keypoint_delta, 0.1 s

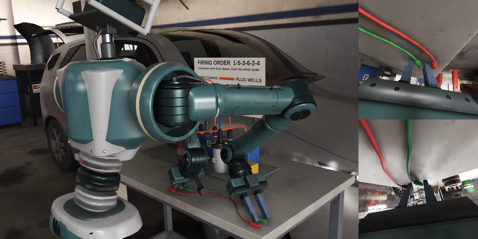R 206 495 910, 27 69 -67, 93 0 37, 26. L -25 495 1166, -28 68 67, -92 0 -38, 26. Base. Camera 1330, -1 22 98, 100 5 0

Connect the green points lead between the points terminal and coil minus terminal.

R501501499522502512474502492 L501502501522500508474500488 B500500500
